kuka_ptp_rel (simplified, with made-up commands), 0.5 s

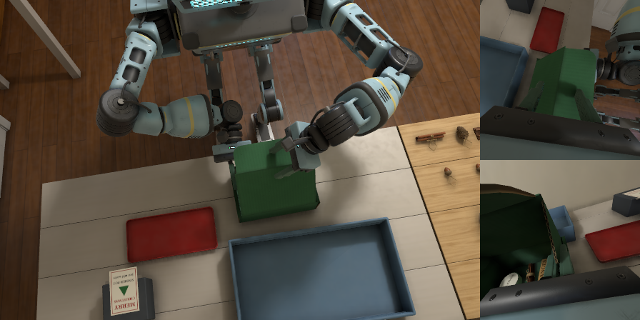R joints 138 23 -120 126 -165 93 122, 575 -89 109, 96 -3 -28, -4 -100 -3, 3. L joints 129 26 -72 84 -70 80 -30, 569 21 227, -1 -58 -81, -100 1 1, 60. Torso joints 270. Base. Camera 888 -96 1104, -36 2 -93, 17 99 -4

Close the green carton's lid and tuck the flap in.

R: PTP_REL {A1 -0.02, A2 0.00, A3 0.01, A4 0.09, A5 -0.02, A6 0.10, A7 0.01}
R: GRIP(4.6)
L: PTP_REL {A1 -2.66, A2 0.23, A3 -1.01, A4 -0.15, A5 -1.51, A6 -2.17, A7 -2.04}
L: GRIP(52.6)
